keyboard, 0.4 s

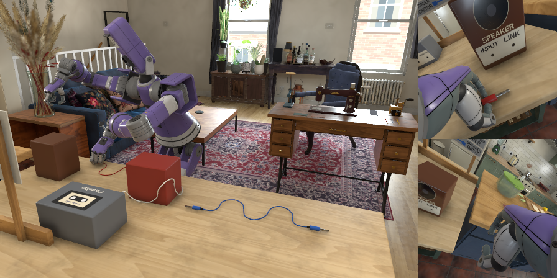R -782 403 1626, 0 100 0, -59 0 -81, 13, tips 17 27 106, 17 67 108, 7 43 74, -10 40 66. L -537 648 1451, -17 98 7, 35 -1 94, 6, tips 17 -32 106, 18 -62 108, 6 -43 75, -10 -40 66. Base. Camera 646, 0 34 94, 100 0 0

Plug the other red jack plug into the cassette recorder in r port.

L> f1 x3 thumb 1 0 0 index 1 2 0
